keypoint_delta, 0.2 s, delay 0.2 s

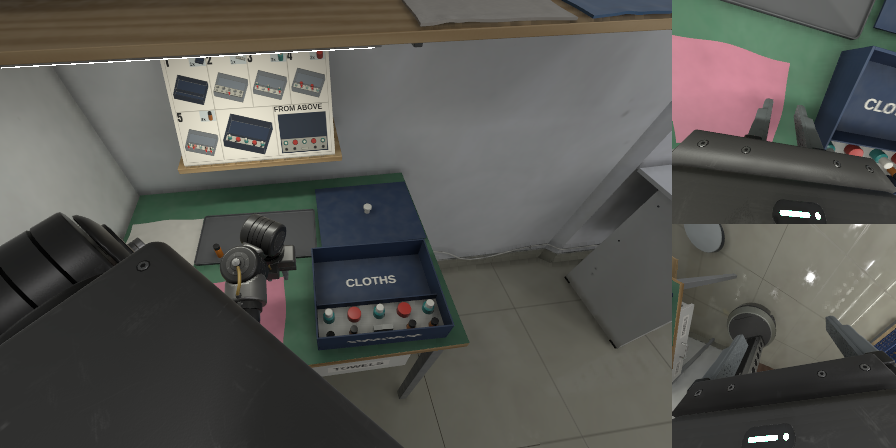R 621 421 -71, 0 100 0, 79 0 -61, 110. L -153 723 429, -1 99 12, 100 0 9, 31. Base. Head 38 50. Camera 830, 0 77 64, 100 0 0

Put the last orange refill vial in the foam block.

R500500500 L416503553504500503495500502 B500500500
